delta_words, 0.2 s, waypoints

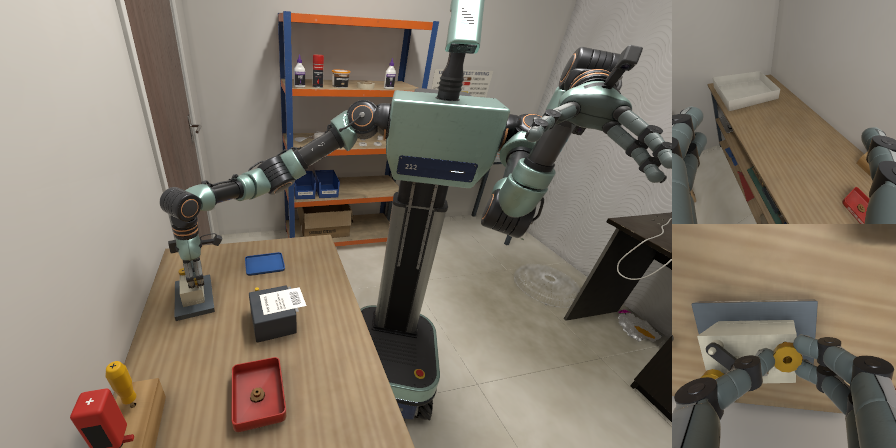R -361 621 699, -1 100 -1, 41 -1 -91, 14, tips 0 -15 145, 12 16 146, -12 16 146. L 341 117 409, -41 31 -86, -91 -12 39, 126, tips 0 75 145, 12 -74 147, -12 -74 147. Base. Camera 724, 3 52 86, 100 -5 0

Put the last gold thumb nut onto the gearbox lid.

R down 4 away 1 tipaway 0 close 14t500510496i500492497m500492497 L right 0 tipaway 0 B500500500
